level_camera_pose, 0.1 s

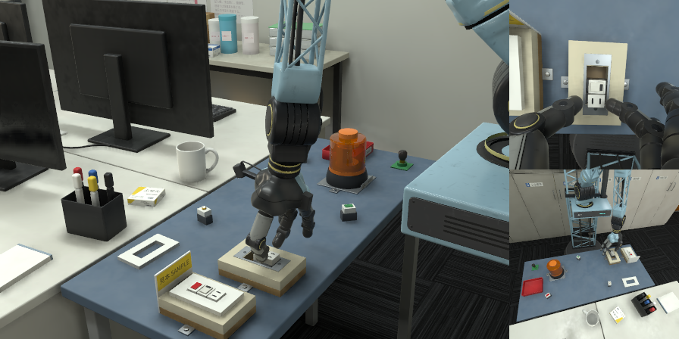R 10 606 1004, -16 98 14, 57 -3 82, 32, tips 0 -29 176, 30 97 175, 0 27 177, -30 96 175. Camera 685, -1 40 92, 100 4 0
R502651501484598514557497582032t500500500i500500500m500500500r500500500

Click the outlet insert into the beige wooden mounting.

R500652497485598514557497582033i500520488m500500501r500519489
